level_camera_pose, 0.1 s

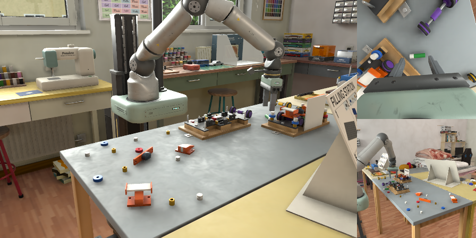R 378 312 1141, 0 100 0, -8 0 100, 63. Camera 373, 0 31 95, 100 0 0
R595578535500600500492500600063

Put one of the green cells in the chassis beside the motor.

R596581536500600500486500599063
